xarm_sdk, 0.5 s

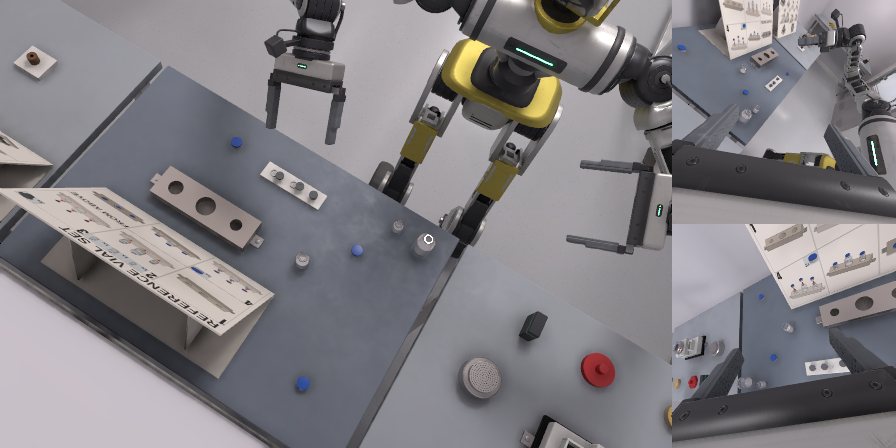R 452 -317 262, 71 24 -66, -1 -94 -35, 110. L 392 150 340, 8 -89 -45, -89 -26 36, 110. Base. Camera 920 -131 1088, -38 -6 -92, -43 89 12
right.set_servo_cartesian([452.4, -317.5, 262.5, -152.0, -41.4, -19.9])
right.set_gripper_position(850)
left.set_servo_cartesian([391.7, 150.4, 340.1, 141.0, -54.8, -40.0])
left.set_gripper_position(850)
base.move(0.0, 0.0, 0.0)

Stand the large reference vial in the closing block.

right.set_servo_cartesian([472.7, -205.1, 180.7, -156.0, -34.0, -7.5])
left.set_servo_cartesian([391.9, 150.5, 339.9, 140.9, -54.7, -40.0])
